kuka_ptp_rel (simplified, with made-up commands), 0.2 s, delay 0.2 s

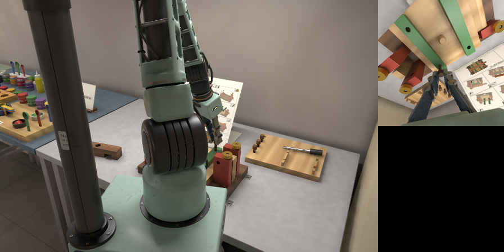R joints -32 24 -32 129 -5 15 49, 469 -34 983, 27 -21 -94, 64 77 1, 16. Torso joints 432. Base. Camera -458 -131 1500, 87 18 -45, 20 -98 0

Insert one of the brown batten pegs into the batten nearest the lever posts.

PTP_REL {A1 0.79, A2 1.36, A3 0.85, A4 0.31, A5 0.53, A6 -1.65, A7 -0.14}
GRIP(0.0)
